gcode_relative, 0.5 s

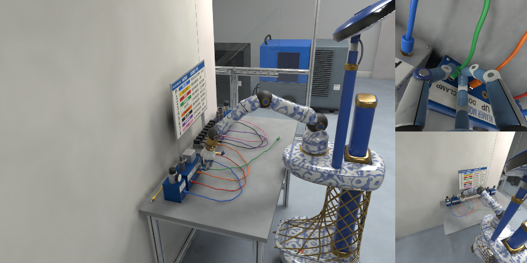R 658 237 877, 31 0 -95, -10 99 -3, 5, tips 0 -18 146, 7 4 144, -3 6 143. Base. Camera 40 1712 1928, 36 -82 -45, -93 -37 -7

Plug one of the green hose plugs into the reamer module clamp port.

G91 G1 X-1.1 Y0.1 Z-0.4 A0.0 B0.2 C0.0 S27.9
M100 (thumb) 0.0 -28.7 16.6
M100 (index) 39.9 22.8 26.9
M100 (middle) -38.7 21.6 26.0
